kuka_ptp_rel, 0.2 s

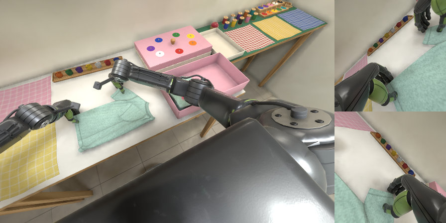R joints 51 12 -58 75 23 -68 40, 597 -18 16, 1 0 -100, 98 21 1, 36, tips 15 21 125, 21 72 126, 4 72 126, -12 72 122, -28 75 109. L joints 66 50 -88 101 39 -55 61, 530 212 16, -1 1 -100, -99 10 1, 32, tips 15 -23 125, 21 -70 125, 4 -70 125, -13 -71 122, -28 -73 109. Torso joints 398. Base. Head -27 60. Camera 82 -29 569, 44 -23 -87, -46 -89 0

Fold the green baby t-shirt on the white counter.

R: PTP_REL {A1 -0.17, A2 -0.03, A3 -0.02, A4 -0.50, A5 -0.06, A6 0.53, A7 -0.15}
R: GRIP(35.8)
L: PTP_REL {A1 -0.30, A2 -0.06, A3 -0.05, A4 -0.33, A5 -0.21, A6 0.36, A7 0.00}
L: GRIP(31.9)
